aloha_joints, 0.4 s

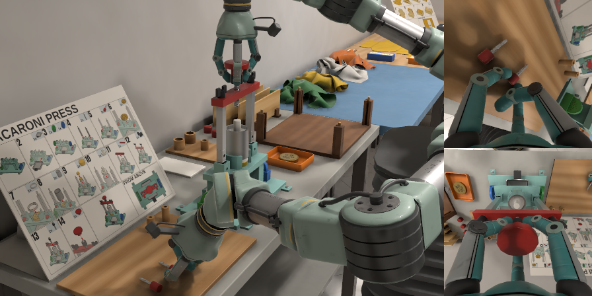R joints 117 -5 -94 48 -113 130 133, 548 46 306, 0 0 -100, 59 81 0, 20, tips 0 -19 146, 16 8 145, -16 8 145. L joints 74 77 -85 110 83 -52 -145, 534 397 33, 58 -19 -79, 75 -25 61, 30, tips 0 -27 101, 18 -11 147, -18 -10 146. Torso joints 277. Base. Camera 102 1189 620, 36 -86 -37, -92 -39 0
[1.283, 1.344, -1.490, 1.919, 1.446, -0.908, -2.527, 0.21, 0.000, -0.027, 0.101, 0.018, -0.011, 0.147, -0.018, -0.010, 0.146, 2.049, -0.079, -1.634, 0.831, -1.970, 2.268, 2.330, 0.14, 0.000, -0.019, 0.146, 0.016, 0.008, 0.145, -0.016, 0.008, 0.145, 0.277, 0.000, 0.000, 0.000]

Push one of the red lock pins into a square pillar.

[1.279, 1.341, -1.491, 1.916, 1.438, -0.900, -2.526, 0.21, 0.000, -0.027, 0.099, 0.018, -0.010, 0.147, -0.018, -0.010, 0.146, 2.012, -0.054, -1.613, 0.902, -1.979, 2.228, 2.397, 0.24, 0.002, 0.019, 0.118, -0.023, -0.020, 0.105, 0.020, -0.017, 0.110, 0.278, 0.000, 0.000, 0.000]
